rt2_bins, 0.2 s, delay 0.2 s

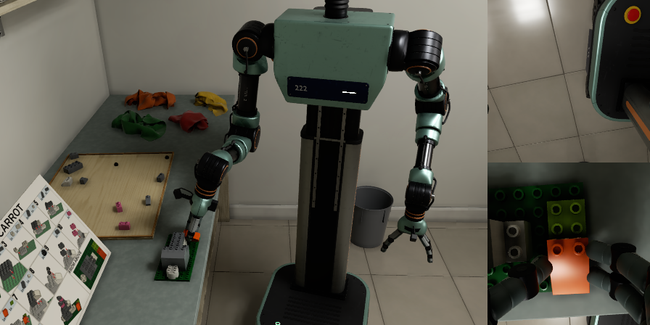R 392 -332 827, 9 -31 -95, -97 -22 -1, 25, tips 0 -21 144, 12 21 146, -12 21 146. L 65 301 638, 0 0 -100, 0 -100 0, 126, tips 0 75 145, 12 -74 147, -12 -74 147. Base. Camera 1403 164 1681, -83 -27 -49, -30 95 -2

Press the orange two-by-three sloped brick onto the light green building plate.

0 129 128 134 128 128 128 234 128 128 128 128 128 128 128 128 128 128 128 128 128 128 128 0 128 128 128 128 128 128 128 128 128 128 128 128
